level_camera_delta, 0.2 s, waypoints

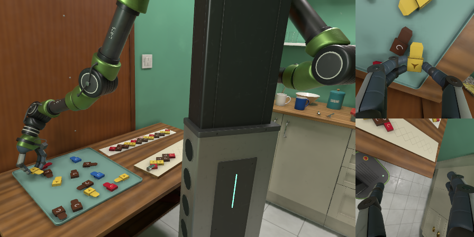R 233 325 986, -16 83 53, 25 -49 84, 126, tips 0 -75 146, 12 74 147, -12 74 147. L -577 525 851, 1 100 0, -34 0 -94, 28, tips 0 23 145, 12 -22 147, -12 -22 146. Base. Camera 570, 1 31 95, 100 -5 0

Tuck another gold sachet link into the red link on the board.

R506501499501500502500i500500500m500500500 L506495500500501501486t500495499i500505499m500504499 B485456500
